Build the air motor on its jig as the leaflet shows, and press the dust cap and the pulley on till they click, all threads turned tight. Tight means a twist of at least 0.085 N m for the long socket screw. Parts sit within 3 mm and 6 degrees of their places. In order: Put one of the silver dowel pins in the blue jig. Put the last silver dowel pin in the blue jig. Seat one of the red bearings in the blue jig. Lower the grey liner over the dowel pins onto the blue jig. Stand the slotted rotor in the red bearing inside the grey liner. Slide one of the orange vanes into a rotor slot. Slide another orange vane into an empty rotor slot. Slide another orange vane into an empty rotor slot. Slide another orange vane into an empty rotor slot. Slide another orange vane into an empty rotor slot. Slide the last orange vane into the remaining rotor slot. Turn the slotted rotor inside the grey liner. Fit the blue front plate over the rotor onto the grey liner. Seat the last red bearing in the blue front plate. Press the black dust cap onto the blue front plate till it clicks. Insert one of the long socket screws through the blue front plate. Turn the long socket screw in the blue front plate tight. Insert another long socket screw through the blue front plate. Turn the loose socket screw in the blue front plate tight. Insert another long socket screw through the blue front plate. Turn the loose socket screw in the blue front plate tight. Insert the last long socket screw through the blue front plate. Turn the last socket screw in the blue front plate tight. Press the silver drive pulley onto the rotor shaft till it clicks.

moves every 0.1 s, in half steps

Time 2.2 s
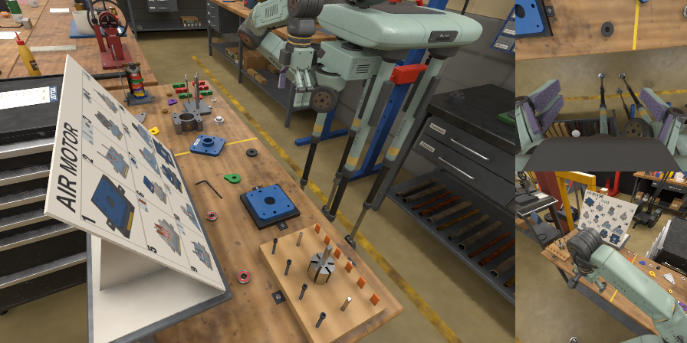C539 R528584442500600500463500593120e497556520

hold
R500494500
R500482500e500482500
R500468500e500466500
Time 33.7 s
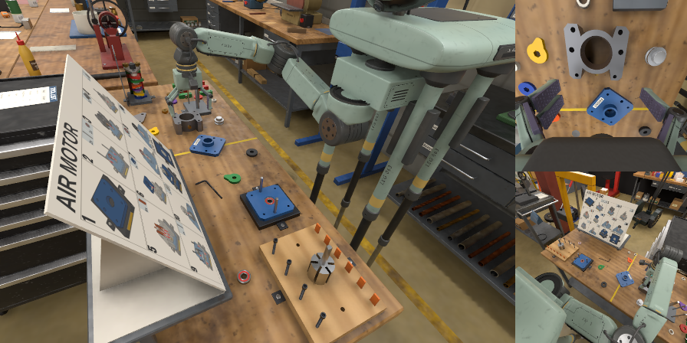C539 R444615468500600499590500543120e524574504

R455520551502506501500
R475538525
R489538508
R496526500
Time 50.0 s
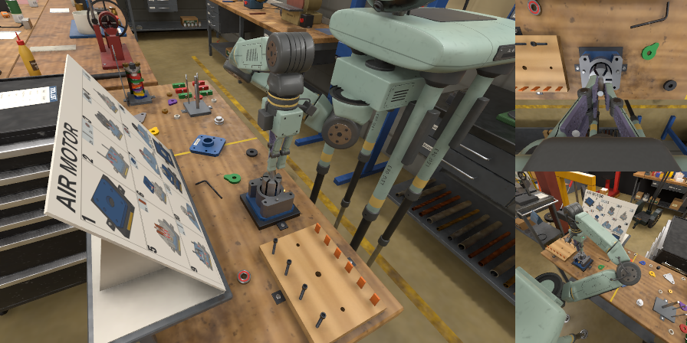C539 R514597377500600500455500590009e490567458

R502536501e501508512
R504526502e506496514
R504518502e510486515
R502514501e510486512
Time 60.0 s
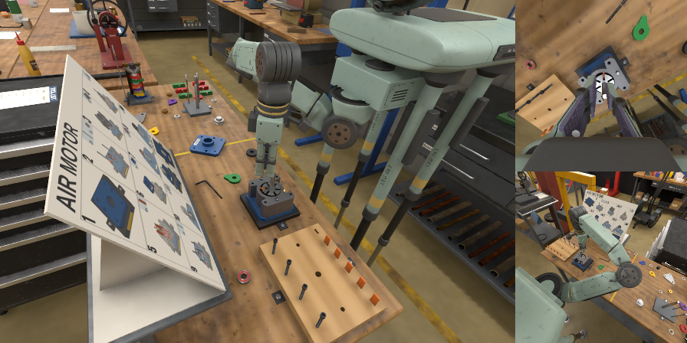C539 R511599374500600500516500599016e492565460

R571486447500552500500e509440444
R579522440500560500500e490476425
R582542439501562498500e472510406
R583546437499562497500e469526396
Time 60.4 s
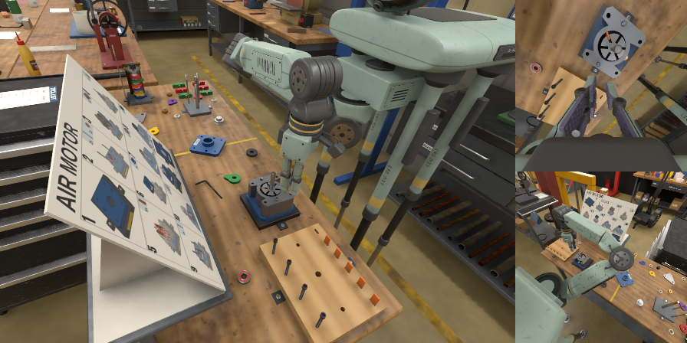C539 R527603362500600501555499583016e491558445

R583544437498562499500e480516397
R582544439498562499500e489516392
R574546444498556499500e491528396
R564552452498548499500e498522413
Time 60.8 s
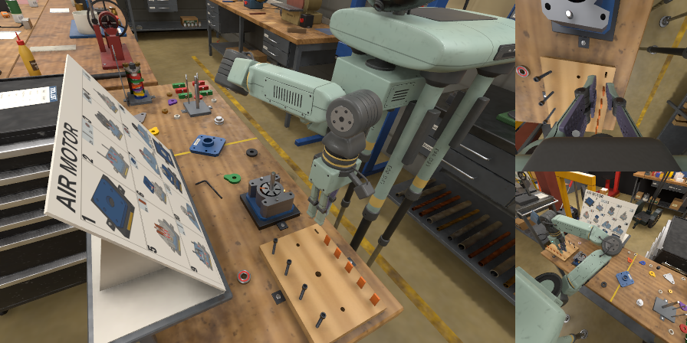C539 R543612350500600501584500553016e488562423

R540558471498530499500e502514449
R515556490498512499500e498514483
R501542498e492518498
R498526499
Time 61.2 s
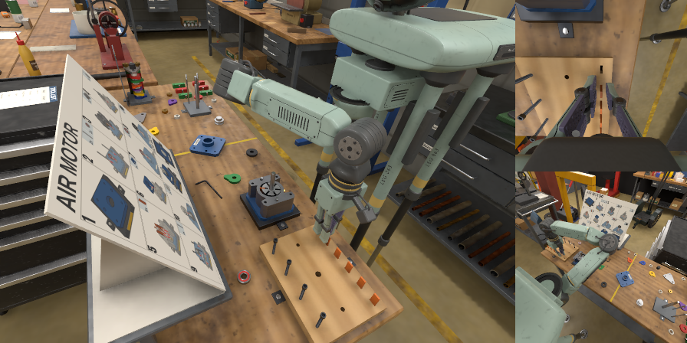C539 R546622347500600500589500545016e488565416

R500512500
hold
R499500502
hold
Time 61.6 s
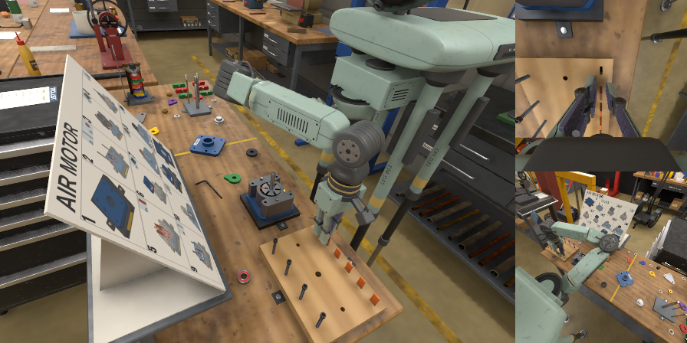C539 R547624348500600500589500545016e487566416

hold
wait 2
R500500500500500500484
hold
hold
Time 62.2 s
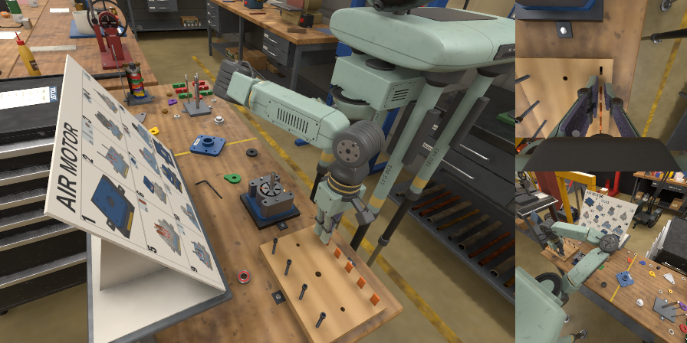C539 R547623348500600500589500545006e487566416

hold
hold
hold
hold
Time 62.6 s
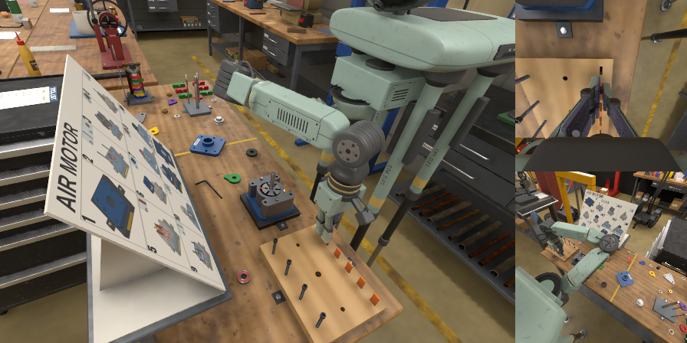C539 R547623348500600500589500545003e487566416

hold
R500492500
R500480500
R497462501500496500500
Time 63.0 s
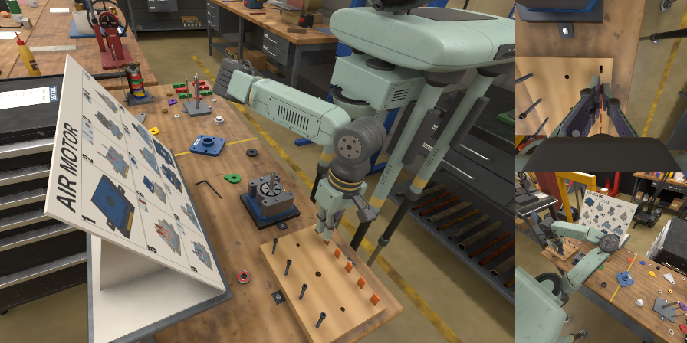C539 R546621348500600500589500546003e487565416

R491444504500486500500
R475442514502462501500
R455450526502428501500
R439464534500404500500e479550536
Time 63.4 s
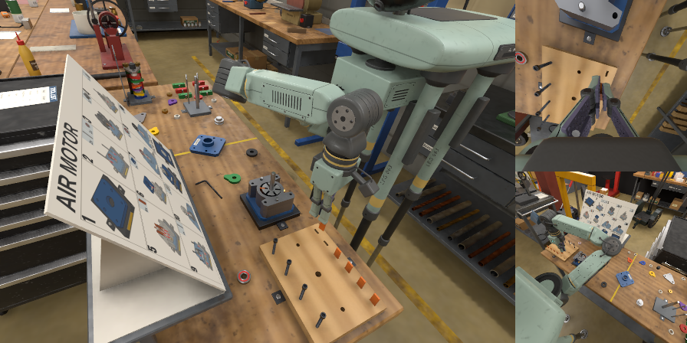C539 R540609351500600500566500575003e486567420

R434472535500394500500e486528556
R434476535501394503500e496506563
R433476537501392503500e500496568
R433476537502392501500e505492568
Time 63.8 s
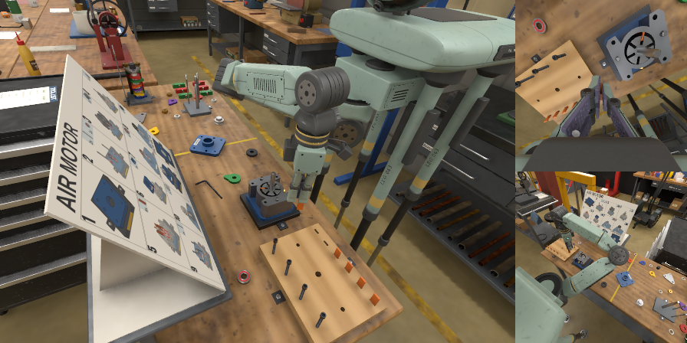C539 R526604359500600499496501600003e484571433

R433476537502392501500e509488568
R436476536500394500500e517478570
R437476535500396500500e517482563
R448492529502414501500e514488550
